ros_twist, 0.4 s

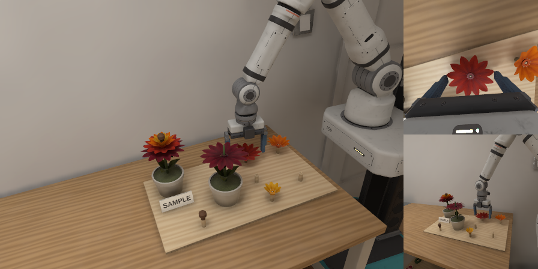R 512 -23 857, 0 0 -100, -99 10 0, 110. Camera 834 745 1449, -19 -83 -53, -96 27 -8

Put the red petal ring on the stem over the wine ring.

twist: {linear: {x: 0.002, y: -0.001, z: -0.001}, angular: {x: 0.00, y: 0.00, z: 0.00}}
gripper: {position: 0.097}
